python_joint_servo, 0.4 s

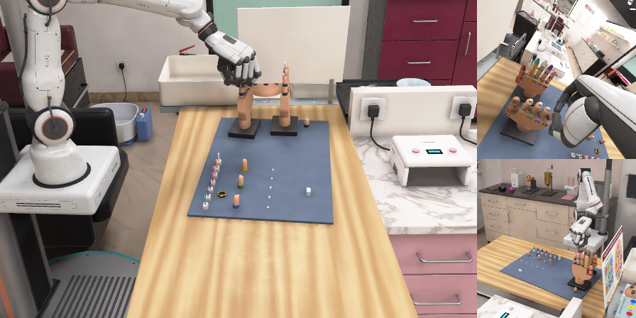R joints -34 3 107 -55 56 57, 590 242 180, 7 1 -100, 96 -26 7, 0, tips 25 55 154, 27 76 156, 9 64 89, -14 61 80, -31 59 72. Torso joints 411. Base. Camera 714 -1308 823, -8 86 -50, 100 8 -2
arm.servo_j([-0.591, 0.045, 1.871, -0.966, 0.970, 0.990])
arm.gripper.move(0.000)
arm.move_thumb(0.025, 0.055, 0.154)
arm.move_index(0.027, 0.076, 0.156)
arm.move_middle(0.009, 0.064, 0.089)
arm.move_ring(-0.014, 0.061, 0.080)
arm.move_little(-0.031, 0.059, 0.072)
torso.move(0.411)
base.move(0.000, 0.000, 0.000)

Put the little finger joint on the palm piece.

arm.servo_j([-0.586, 0.043, 1.884, -0.962, 0.949, 1.004])
arm.move_thumb(0.026, 0.064, 0.149)
arm.move_index(0.028, 0.068, 0.151)
arm.move_ring(-0.015, 0.061, 0.080)
